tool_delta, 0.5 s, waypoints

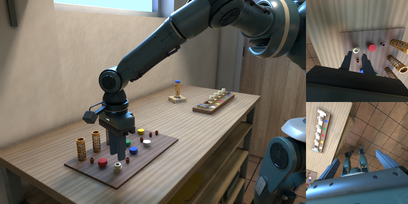R 661 16 1157, 0 100 0, 100 0 9, 110. L -99 331 596, 0 100 1, -64 -1 77, 30. Base. Camera 392, 0 29 96, 100 0 0

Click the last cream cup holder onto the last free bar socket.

R500500500 L503497508500500500500 B500500500
